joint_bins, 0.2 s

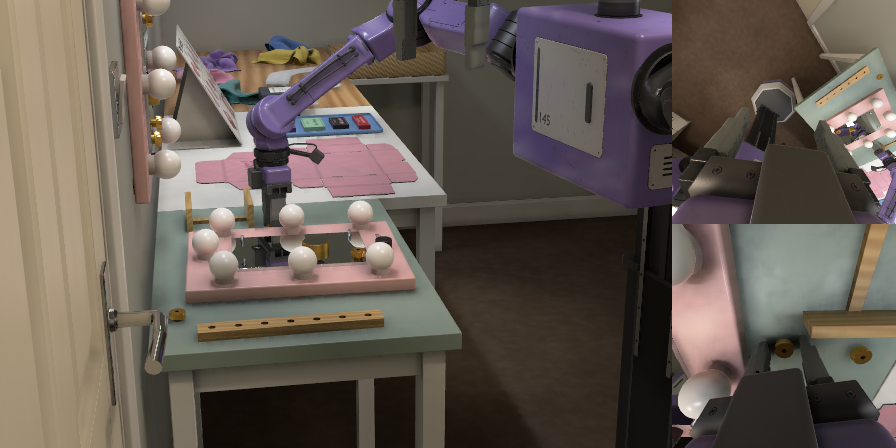R joints 128 77 18 85 -59 -66 18, 426 -564 15, 0 0 -100, -1 -100 0, 43. L joints 154 40 59 98 94 123 -146, 420 180 453, 0 0 -100, 46 -89 0, 94. Torso joints 764. Base. Camera 968 1364 662, -31 -90 -31, -94 33 -2

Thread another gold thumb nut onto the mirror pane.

128 128 128 128 128 128 128 11 128 128 128 128 128 128 128 255 128 128 128 128
